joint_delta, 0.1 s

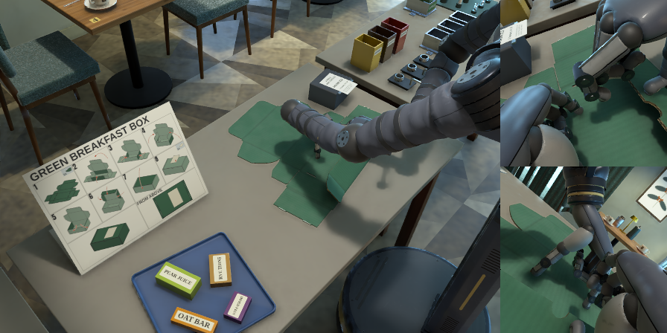R joints 33 26 -102 101 -34 -82 108, 402 -43 49, 42 2 -91, 91 1 42, 26, tips 17 18 106, 16 75 108, 6 44 74, -10 40 66, -22 39 60. L joints 40 1 -51 41 76 -70 -67, 463 -31 16, -32 0 -95, 0 100 0, 60, tips 14 6 125, 15 -95 126, 6 -44 75, -10 -40 66, -22 -39 60. Torso joints 837. Base. Camera 39 1020 1071, 39 -57 -72, -82 -57 0

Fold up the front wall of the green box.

R498495500481497508509504t503497501i500499499m500500500r500500500l500500500 L503493501473501504488505t501506499i498500500m500500500r500500500l500500500 T499 B500500500
